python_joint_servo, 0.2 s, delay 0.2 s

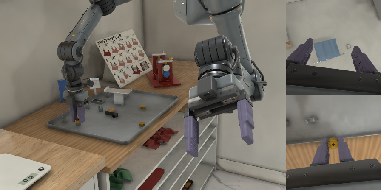R joints 76 11 -120 68 -55 -2 92, 498 -90 919, 1 0 -100, -86 52 0, 25. L joints -20 0 66 134 0 -70 -10, 161 702 1208, 19 82 -54, -77 47 44, 94. Torso joints 626. Base. Camera 331 1212 1499, -8 -93 -35, -99 10 -4
right.servo_j([1.318, 0.184, -2.089, 1.187, -0.956, -0.038, 1.600])
right.gripper.move(0.025)
left.servo_j([-0.344, -0.004, 1.156, 2.339, -0.004, -1.223, -0.172])
left.gripper.move(0.094)
torso.move(0.626)
base.move(0.000, 0.000, 0.000)

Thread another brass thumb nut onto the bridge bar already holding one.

right.servo_j([1.401, 0.453, -2.152, 1.575, -0.914, -0.156, 1.352])
right.gripper.move(0.000)
left.servo_j([-0.346, -0.004, 1.156, 2.340, -0.003, -1.223, -0.171])
